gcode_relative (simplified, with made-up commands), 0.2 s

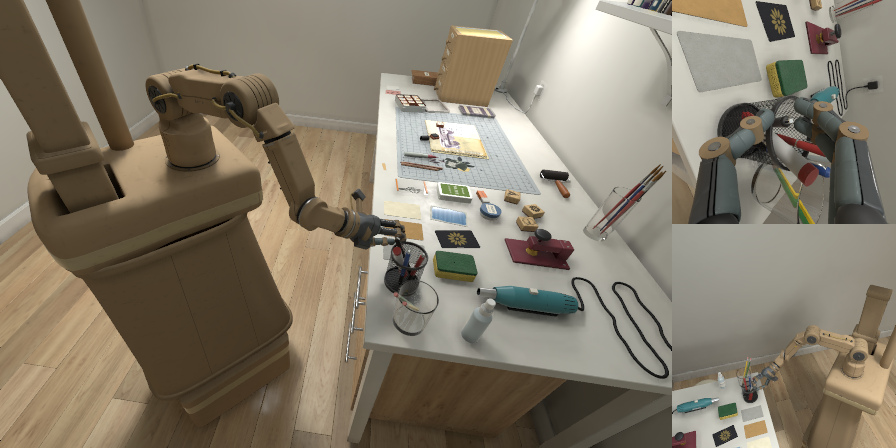R 338 -417 114, 81 -33 -49, 27 -53 80, 16, tips 0 -15 122, 10 15 123, -10 15 123. Camera -113 -727 609, 49 56 -66, 79 -61 7

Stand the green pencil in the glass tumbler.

G91 G1 X0.1 Y-0.4 Z0.1 A0.0 B0.0 C0.0 S6.4
M100 (thumb) 0.0 2.0 0.0
M100 (index) 0.0 -2.0 0.0
M100 (middle) 0.0 -2.0 0.0
